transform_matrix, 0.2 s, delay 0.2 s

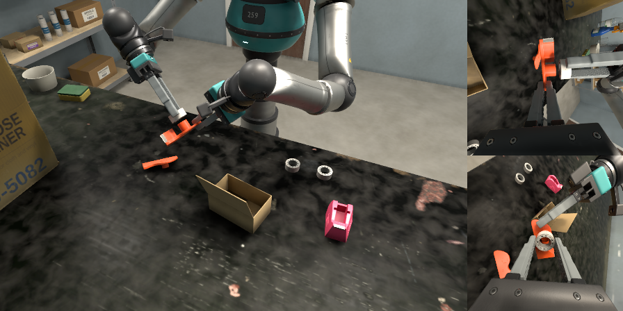R 421 -49 211, 19 67 -72, 76 36 54, 39. L 404 2 182, -14 -68 -72, -18 -69 70, 4. Camera 919 347 623, -67 -33 -66, -43 90 -1
right matrix: -0.615 0.765 0.192 0.421 0.651 0.355 0.671 -0.049 0.445 0.538 -0.717 0.211; gripper: 0.039
left matrix: 0.973 -0.185 -0.139 0.404 -0.229 -0.695 -0.682 0.002 0.030 0.695 -0.718 0.182; gripper: 0.004

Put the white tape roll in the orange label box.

right matrix: -0.615 0.765 0.192 0.419 0.651 0.355 0.670 -0.056 0.445 0.537 -0.717 0.220; gripper: 0.036
left matrix: 0.973 -0.185 -0.138 0.404 -0.229 -0.695 -0.682 0.002 0.030 0.695 -0.718 0.182; gripper: 0.000
